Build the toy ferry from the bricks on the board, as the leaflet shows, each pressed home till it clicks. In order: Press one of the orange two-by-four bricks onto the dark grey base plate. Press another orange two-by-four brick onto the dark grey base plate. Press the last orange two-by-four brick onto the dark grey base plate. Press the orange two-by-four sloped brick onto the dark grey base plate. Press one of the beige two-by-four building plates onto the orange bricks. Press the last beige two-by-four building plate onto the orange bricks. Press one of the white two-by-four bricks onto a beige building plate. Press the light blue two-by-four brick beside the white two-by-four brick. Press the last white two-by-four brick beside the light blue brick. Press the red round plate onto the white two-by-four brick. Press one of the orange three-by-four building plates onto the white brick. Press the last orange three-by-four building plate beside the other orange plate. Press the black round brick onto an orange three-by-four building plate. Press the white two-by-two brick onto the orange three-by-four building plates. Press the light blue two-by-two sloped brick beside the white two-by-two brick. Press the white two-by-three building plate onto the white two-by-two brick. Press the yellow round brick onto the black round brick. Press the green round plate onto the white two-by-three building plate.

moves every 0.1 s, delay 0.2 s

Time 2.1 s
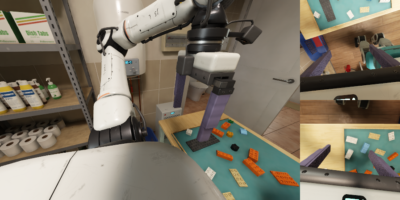C528 R590577253500600500481500598128e583526181 L527546308500600500519500402128e467499350 E580529

R499500501 L499500501 B500500546
B500500554
R500500501 B500500562
B500500568
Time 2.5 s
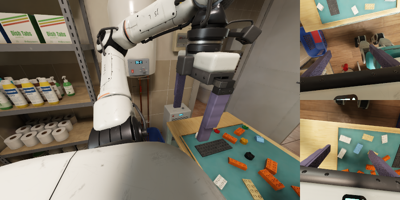C528 R590577253500600500481500598128e583526183 L527546308500600500519500402128e465500350 E580529

B500500573
L499500500 B500500576
B500500577
B500500577
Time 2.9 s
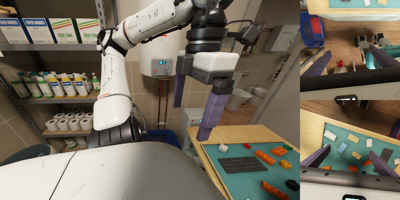C528 R590577253500600500481500598128e583526183 L527546308500600500519500402128e464500349 E580529

B500500575
B500500571
B500500566
B500500559
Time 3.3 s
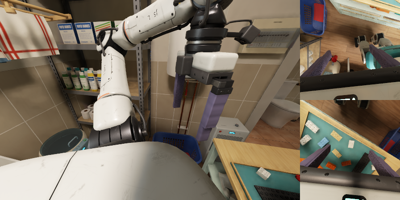C528 R590577253500600500481500598128e583526183 L527546308500600500519500402128e464500349 E580529

B500500551
L501500500 B500500542
B500500532
B500500521
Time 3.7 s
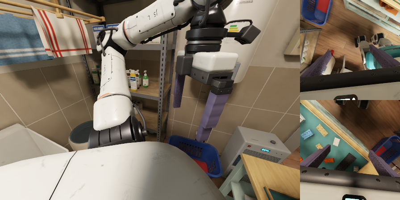C528 R590577253500600500481500598128e583526182 L527546308500600500519500402128e466500350 E580529

R500500499 L501500499 B500500510
hold
hold
hold
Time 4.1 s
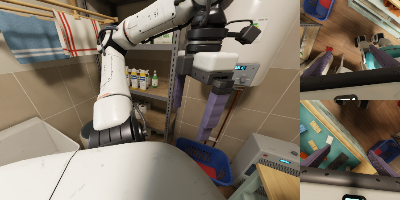C528 R590577253500600500481500598128e582526180 L527546308500600500519500402128e468499350 E580529

R500500500
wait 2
B500500501
B500500508
B500500519
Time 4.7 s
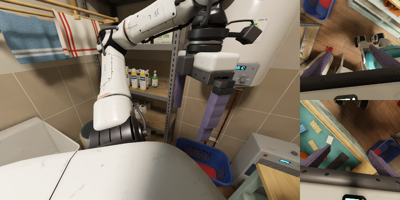C528 R590577253500600500481500598128e582526180 L527546308500600500519500402128e468499350 E580529

B500500531
R499500501 B500500542
L499500501 B500500552
R500500501 B500500561
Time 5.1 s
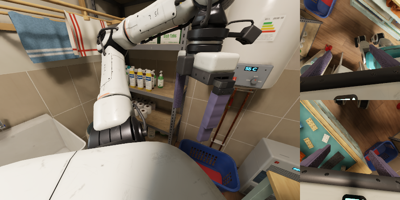C528 R590577253500600500481500598128e582526180 L527546308500600500519500402128e468499350 E580529

B500500568
B500500572
B500500575
B500500576
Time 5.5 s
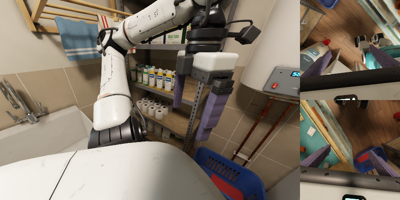C528 R590577253500600500481500598128e582526180 L527546308500600500519500402128e468500350 E580529

B500500575
B500500572
B500500567
B500500560
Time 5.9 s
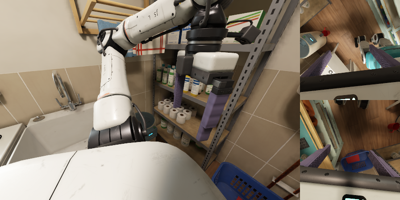C528 R590577253500600500481500598128e582526180 L527546308500600500519500402128e468500350 E580529

B500500552
B500500543
B500500532
B500500521
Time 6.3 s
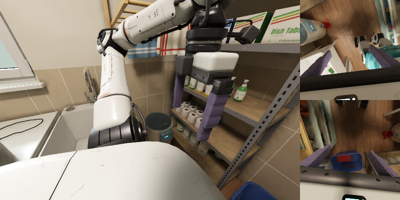C528 R590577253500600500481500598128e582526180 L527546308500600500519500402128e468500350 E580529

R500500499 L501500499
B507500493
B519500476
R503501499 B534499460
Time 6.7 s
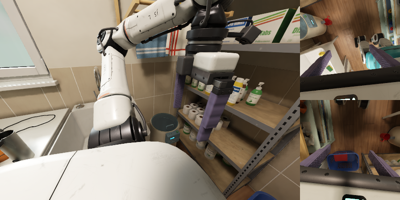C528 R590577253500600500481500598128e583526180 L527546308501600500519500402128e469500350 E580529

L504501500 B545498448
B553497439
L502500499 B556497435
R500500499 B554497437
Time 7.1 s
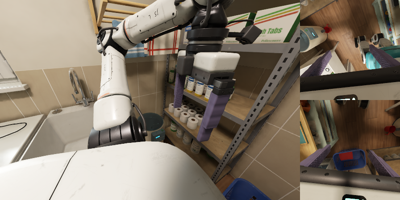C529 R590577253500600500481500598128e582526180 L527546308500600500519500402128e468499350 E580529

B547497444
B537498455
L497499499 B525499470
R498499501 B511500487
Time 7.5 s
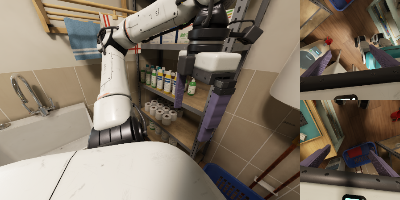C528 R590577253500600500481500598128e582526180 L527546308500600500519500402128e468499350 E580529

L496500501
hold
hold
L502500500
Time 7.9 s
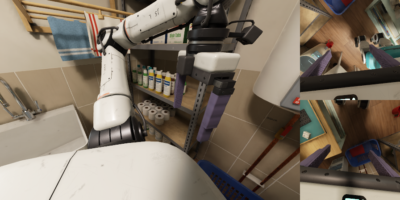C528 R590577253500600500481500598128e583526180 L527546308500600500519500402128e468499350 E580529

hold
hold
hold
hold
E495500
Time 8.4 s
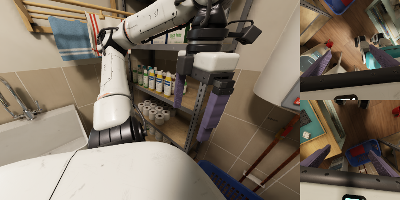C528 R590577253500600500481500598128e582526180 L527546308500600500519500402128e468499350 E580529

E479500
E454500
E424500
E395500
E371500
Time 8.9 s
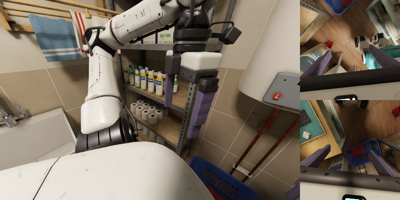C528 R585577267500600500465500594128e589526194 L514546311500600500535500406128e449499343 E570529

E352500
E341500
E336500
E339500
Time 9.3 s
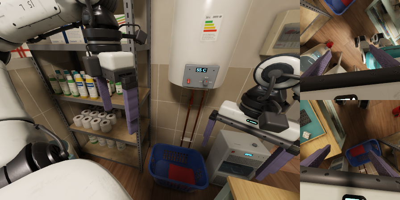C528 R548577308500600500418500557128e593526251 L464546304500600500582500443128e393499292 E535529

E350500
E368500
E392500
E421500
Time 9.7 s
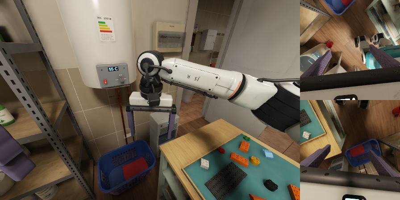C528 R488577320500600500400500493128e559526304 L425546264500600500600500507128e377499211 E497529

E453500
hold
hold
hold
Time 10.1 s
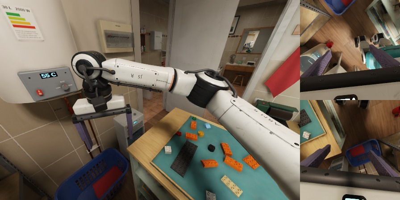C528 R463577313500600500406500466128e537526317 L418546242500600500594500533128e386499178 E481529

hold
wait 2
R524499499500513500500e525488504
R548499498500526500500e550487508
R559498498500531500500e558493507
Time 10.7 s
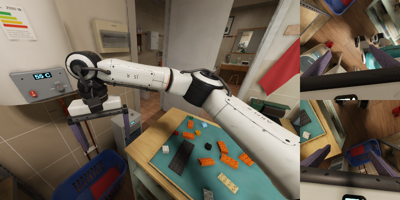C528 R464577313500600500405500468128e540524318 L418546242500600500594500534128e387499177 E480529

R558499498499531500500
R557499498499531500500
R558499497499531499500
R559499497499531499500
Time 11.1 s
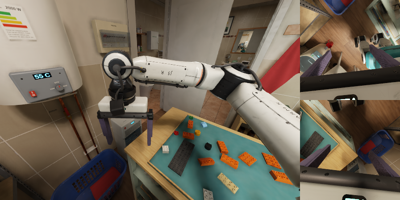C528 R488576312499600501401499513128e566522319 L418546242500600500594500534128e387500177 E480529

R558499498499530499500
R558499497499530499500e555502480
R558498497499531499500e555503475
R558498497500531499500e553508471
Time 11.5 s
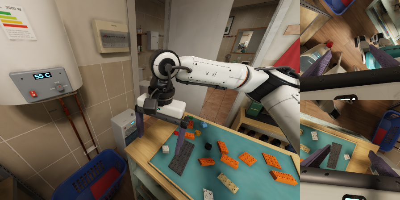C528 R513576312499600500417499556128e591524313 L418546242500600500594500534128e386499177 E480529

R558499498500531499500e551511466
R557499498499531499500
R558499497499531499500
R558499497499531499500
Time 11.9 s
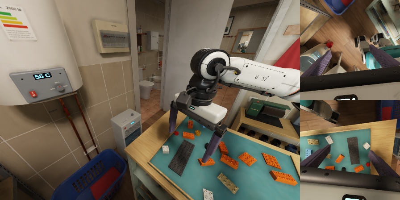C528 R538575311499600501452499588128e613528299 L418546242500600500594500534128e386500177 E480529

R558499497500531499500
R558499498500531499500
R555499498499529499500
R540500498499521499500
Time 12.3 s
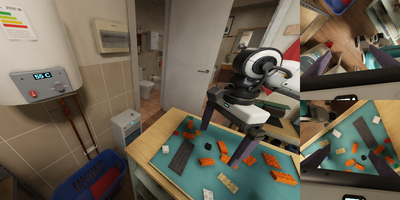C528 R563575310499600501497499600128e629538279 L418546242500600500594500534128e386500177 E480529

R524500499500512499500e507503481 Le500500499
R516499500500508498500e504499486
R515499499500508499500e503499488
R515499499500508499500e503500487
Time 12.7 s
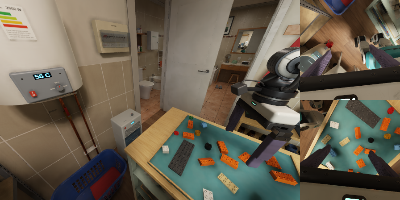C528 R578575309499600500524500597128e633541269 L418546242500600500594500534128e387499177 E480529

R515500499500508499500e502498486
R514500500500507500500
R517500500500509500500
R532499499500517500500
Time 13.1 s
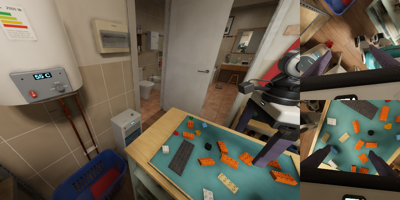C528 R585575309500600500536500593128e635540263 L418546242500600500594500534128e387499177 E480529

R548499498500526500500e505489458
R556499497500530500500e503477451
R557499497500531499500e498468455
R556499498500530499500e493462462
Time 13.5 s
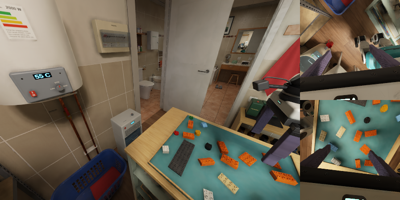C528 R601574309499600500562501578128e636535247 L418546242500600500594500534128e386499177 E480529

R556498499501530499500e489459470
R557498499501530499500e489467480
R557498499501530499500
R557499499501531499500
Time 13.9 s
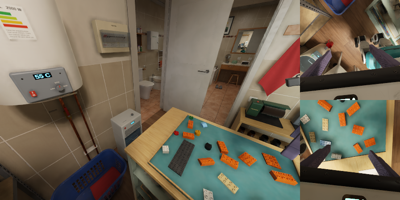C528 R626574308500600499591501542128e633520234 L418546242500600500594500534128e387499177 E480529

R557500498500531499500
R556500498500530499500
R556501498500530499500
R557501499501531499500
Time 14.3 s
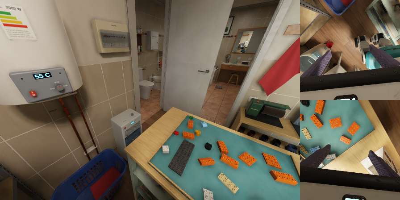C528 R651573307500600500600500496128e632517236 L418546242500600500594500534128e387499177 E480529

R556500499501530499500
R550500499500527499500
R544501500500524499500
R535501500500519499500
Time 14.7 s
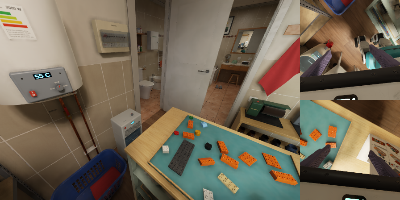C528 R676572306500600500588500452128e633518248 L418546242500600500594500534128e387499177 E480529

R519502500500510499500
hold
hold
hold
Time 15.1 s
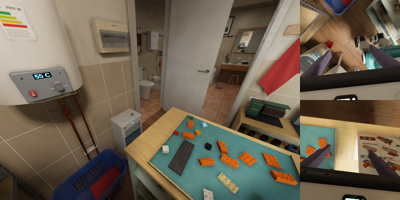C528 R688572306500600500575500434128e632520257 L418546242500600500594500534128e387499177 E480529

hold
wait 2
R500501501
hold
hold
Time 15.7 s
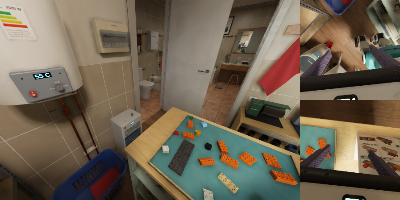C528 R688572306501600500575500434128e633520257 L418546242500600500594500534128e387499177 E480529

hold
R483507503500500500460
R465514507499500500460
R454517508500501501460e502500468
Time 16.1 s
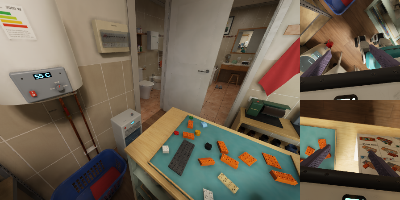C528 R685574307501600500575500434128e633519253 L418546242500600500594500534128e387499177 E480529

R449517509500501501500e500500472
R446517509500501501465e499498479
R446517509e499499486
R446517510
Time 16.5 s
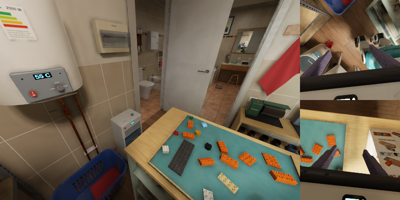C528 R663581310501600500574499433087e633519242 L418546242500600500594500534128e387499177 E480529

R446517510
R447517510
R447518510500501501500
R447519510
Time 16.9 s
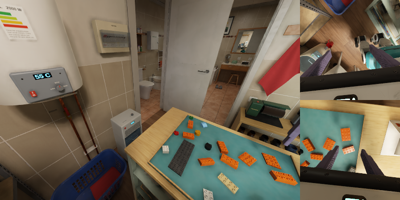C528 R640589314501600500574499433074e633518240 L418546242500600500594500534128e387499177 E480529

R448520510
R450522509e503510518
R451525509e503513523
R452527509501501501500e502515526
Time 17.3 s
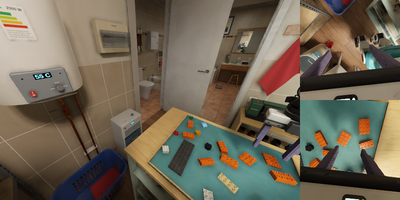C528 R617598318501600499574499432074e634520246 L418546242500600500594500534128e387499177 E480529

R455529508
R464529506
R475525504
R487514503
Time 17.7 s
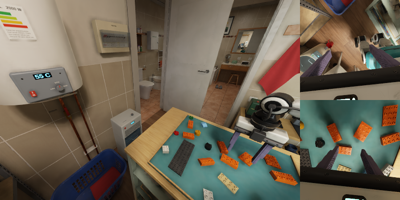C528 R598610322501600500573500432074e634527258 L418546242500600500594500534128e387499177 E480529

R496504501
hold
hold
hold
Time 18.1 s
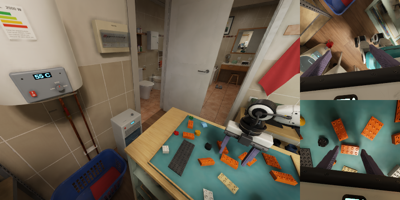C528 R595614322500600500573500432074e634529261 L418546242500600500594500534128e387499177 E480529

hold
hold
R501499500
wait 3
R498501499
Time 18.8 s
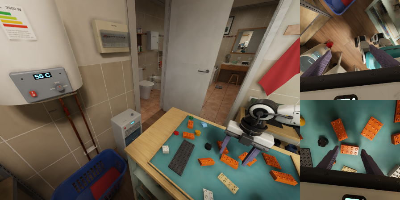C528 R595614322500600500573500432074e634529260 L418546242500600500594500534128e387499177 E480529

R497503498
R498507498
R499509499
R500512500
R500513500
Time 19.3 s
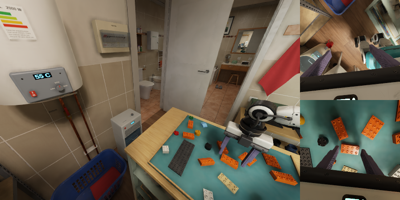C528 R594616322500600500573500432074e634529261 L418546242500600500594500534128e387499177 E480529

R500508500
hold
hold
R500500500500500500476
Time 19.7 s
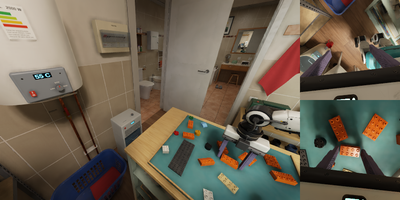C528 R594620322500600500573500432074e634530262 L418546242500600500594500534128e387499177 E480529

hold
hold
hold
hold
hold
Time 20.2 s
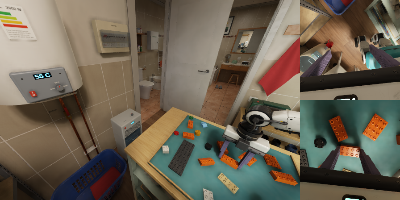C528 R594620322500600500573500432062e634530262 L418546242500600500594500534128e387499177 E480529

R500499500
R500492500
R498484500500498500500
R487479502500487500500
R474477505499474500500
R462481508499465500500
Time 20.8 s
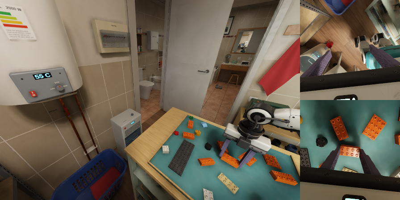C528 R593615322500600500575500434062e634530262 L418546242500600500594500534128e387499177 E480529

R455488510500461500500
R452494510500460500500
R450499510500460500500
R450503510500460500500
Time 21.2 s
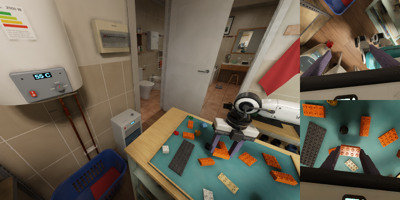C528 R576608325500600500599500483062e630543277 L418546242500600500594500534128e387499177 E480529

R451506510500461501500e468531541
R451510510500461501500e467524537
R453513509500461500500
R461514508500467500500
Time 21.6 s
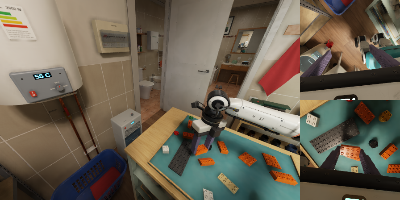C528 R554610329500600499590500543062e616557295 L418546242500600500594500534128e387499177 E480529

R472512506501475501500
R485508503501486501500
hold
hold
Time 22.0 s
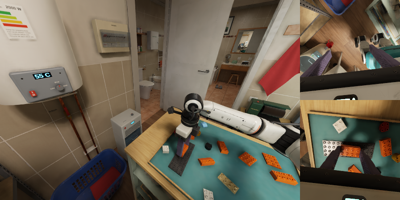C528 R539615332500600500562500578062e606563303 L418546242500600500594500534128e387499177 E480529

hold
R500502500
R500505500
R501505500
